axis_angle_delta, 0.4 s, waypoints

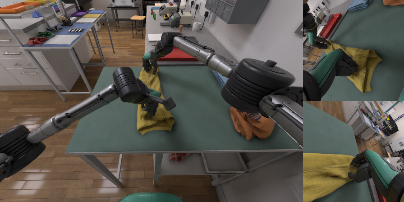R 697 3 944, 10 -6 -99, 61 80 2, 26, tips 15 27 125, 21 67 126, 4 68 125, -13 68 122, -27 70 109. L 413 1 942, -6 4 -100, -87 48 8, 0, tips 16 -40 126, 22 -52 126, 2 -47 125, -12 -47 122, -28 -49 110. Base. Head 0 42. Camera 125 0 1325, 68 0 -74, 0 -100 0

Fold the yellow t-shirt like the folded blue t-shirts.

right position: -0.2 0.1 -1.8; rotation: 0.31 0.02 -0.95 0.1; gripper: 2.6; thumb: 0.0 0.0 0.0; index: 0.0 0.0 0.0; middle: 0.0 0.0 0.0; ring: 0.0 -0.1 0.0; little: 0.0 -0.1 0.0
left position: 0.0 0.0 0.0; thumb: 0.3 -3.5 -1.7; index: -0.3 2.0 -0.8; middle: 0.2 0.8 -0.4; ring: 0.0 0.0 0.0; little: 0.0 0.0 0.0
base: 0.0 0.0 0.0
head: 0.0 0.1
